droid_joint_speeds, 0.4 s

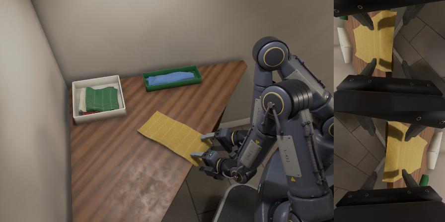R joints -16 62 6 134 -152 64 66, 421 -53 -4, 72 11 -68, 67 10 73, 72. L joints -49 67 -27 134 13 -50 -76, 424 52 -5, 71 -14 -69, -67 13 -73, 73. Torso joints 460. Base. Camera 351 518 889, 28 -56 -78, -87 -49 4

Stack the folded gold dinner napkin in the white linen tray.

[0.04, -0.07, -0.02, -0.12, -0.01, -0.18, -0.09, 0.35, 0.05, -0.06, -0.06, -0.13, -0.08, 0.16, -0.03, 0.34, 0.000, 0.000, 0.000, 0.000]
